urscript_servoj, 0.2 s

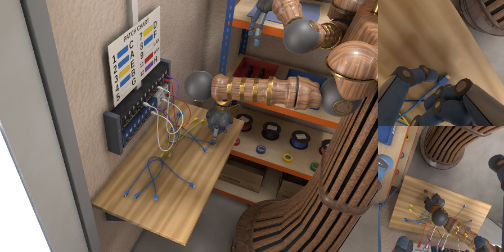R joints -73 104 57 136 -132 -113 -138, 355 -166 592, -19 15 -97, 43 90 5, 195, tips 0 -110 179, 109 0 179, 0 109 179, -109 0 179. L joints 9 85 -126 103 -108 57 -74, 511 -65 52, 3 -1 -100, -100 -6 -3, 0, tips 0 -21 146, 20 0 179, 0 24 104, -20 0 179. Torso joints 479. Base. Camera 266 1226 1254, 22 -72 -66, -94 -34 5
servoj([-1.2688, 1.8105, 0.9962, 2.3773, -2.3038, -1.9691, -2.4089]) # right
rq_move(0) # right
set_thumb([0.000, -0.110, 0.179]) # right
set_index([0.109, 0.000, 0.179]) # right
set_middle([0.000, 0.109, 0.179]) # right
set_ring([-0.109, 0.000, 0.179]) # right
servoj([0.1550, 1.4817, -2.1998, 1.8048, -1.8782, 0.9909, -1.2979]) # left
rq_move(255) # left
set_thumb([0.000, -0.021, 0.146]) # left
set_index([0.020, 0.000, 0.179]) # left
set_middle([0.000, 0.024, 0.104]) # left
set_ring([-0.020, 0.000, 0.179]) # left
set_torso([0.479])
set_base([0.000, 0.000, 0.0000])

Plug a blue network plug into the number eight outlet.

servoj([0.1721, 1.4669, -2.2083, 1.7682, -1.8405, 0.9746, -1.3557]) # left
set_thumb([0.000, -0.026, 0.141]) # left
set_middle([0.000, 0.025, 0.111]) # left
set_ring([-0.020, 0.000, 0.178]) # left
